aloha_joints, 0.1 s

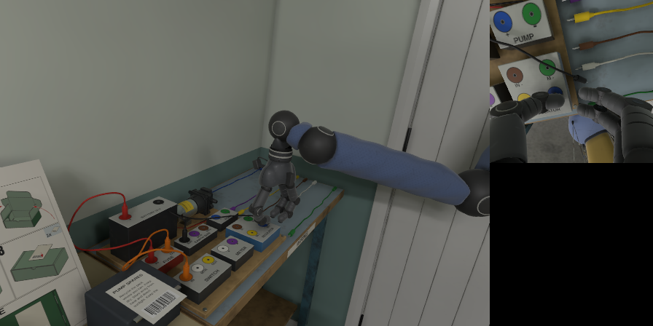R joints 16 6 -10 92 27 -109 111, 762 -252 867, 0 0 -100, -63 -78 0, 20, tips 0 -22 158, 15 20 160, -15 20 160. Torso joints 933. Base. Camera 742 553 1304, 13 -94 -33, -98 -16 8
[0.285, 0.111, -0.169, 1.611, 0.474, -1.904, 1.934, 0.13, 0.000, -0.022, 0.158, 0.015, 0.020, 0.160, -0.015, 0.020, 0.160, 0.933, 0.000, 0.000, 0.000]

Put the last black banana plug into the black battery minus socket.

[0.273, 0.090, -0.128, 1.639, 0.429, -1.891, 1.821, 0.13, 0.000, -0.022, 0.158, 0.015, 0.020, 0.160, -0.015, 0.020, 0.161, 0.933, 0.000, 0.000, 0.000]
